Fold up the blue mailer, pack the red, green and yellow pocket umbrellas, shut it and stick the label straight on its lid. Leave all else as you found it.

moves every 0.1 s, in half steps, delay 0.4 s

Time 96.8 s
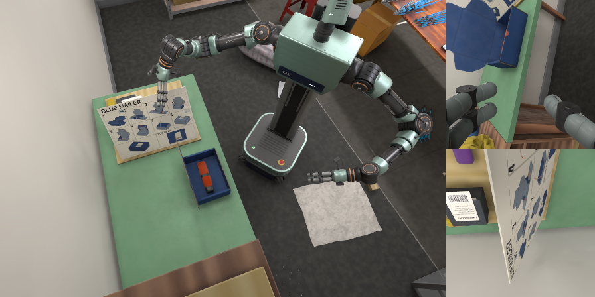C564 R423735439455586477536494407126t500402630i512598632m488598632e478738504 L604776346409541507541586531046t500532645i512469646m488469647e715740396

R453582594504498472500
R477610567507492477500
R501630535512488484500
R520636505513484492500
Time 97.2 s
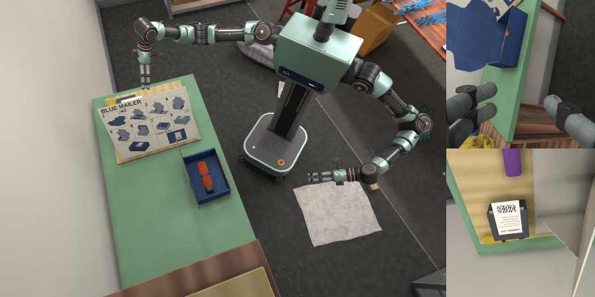C564 R406740466474595486528494404126t500402630i512598632m488598632e475727514 L604776346409541507541586531046t500532645i512469646m488469647e715740396

R527628492513484496500
R528602490510488499500
R522572489506490501500
R513538496
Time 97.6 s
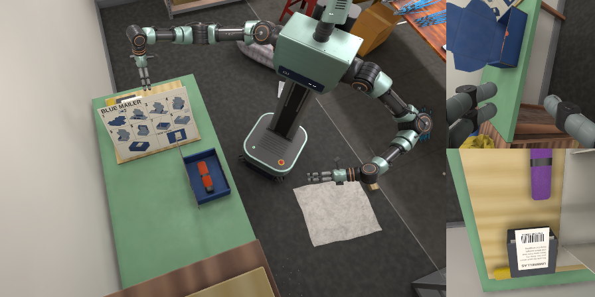C564 R402765478490599490534494406126t500402630i512598632m488598632e476728516 L604776346409541507541586531046t500532645i512469646m488469647e715740396

R506516499502498500500
hold
R502498500
hold
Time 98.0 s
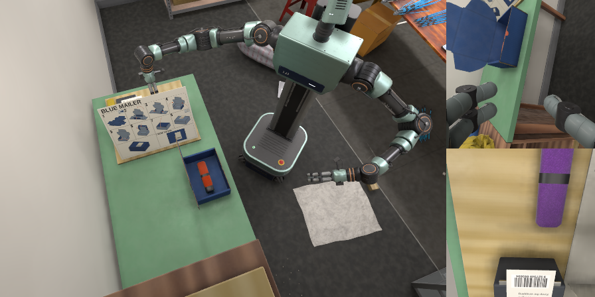C564 R407785476492600496542500409126t500402630i512598632m488598632e480737518 L604776346409541507541586531046t500532645i512469646m488469647e715740396

hold
hold
R504496501
hold
R504496501
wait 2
